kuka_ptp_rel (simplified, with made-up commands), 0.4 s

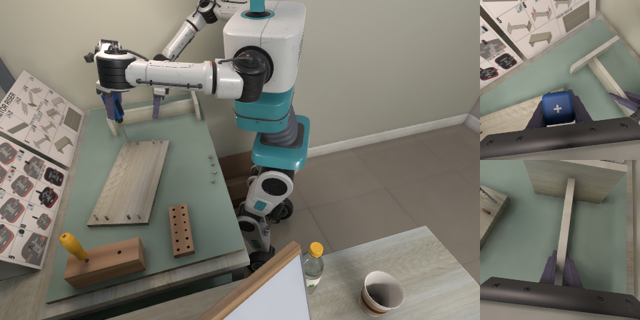R joints 93 20 -127 76 -89 37 30, 597 -104 799, 30 17 -94, 50 -87 0, 16. L joints 100 22 -107 78 86 -70 62, 613 122 954, 31 2 -95, 7 -100 0, 42. Torso joints 379. Base. Camera -105 863 1534, 20 -69 -69, -97 -25 -4

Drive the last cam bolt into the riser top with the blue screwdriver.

R: PTP_REL {A1 -0.06, A2 -0.04, A3 0.04, A4 -0.12, A5 0.08, A6 0.03, A7 -0.12}
R: GRIP(0.0)
L: PTP_REL {A1 -0.37, A2 0.05, A3 -0.10, A4 -0.13, A5 -0.24, A6 0.30, A7 -0.07}
L: GRIP(32.0)
